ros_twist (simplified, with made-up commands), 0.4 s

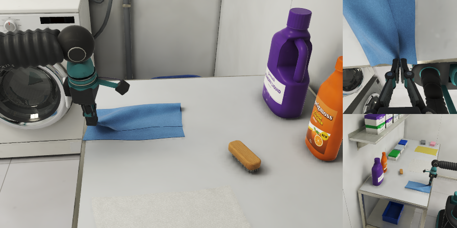R 153 -399 845, 22 -5 -97, -96 18 -23, 2. Camera -672 -487 1396, 83 -12 -55, -13 -99 2

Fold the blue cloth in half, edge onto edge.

twist: {linear: {x: -0.016, y: 0.008, z: -0.033}, angular: {x: 0.00, y: 0.00, z: 0.00}}
gripper: {position: 0.042}
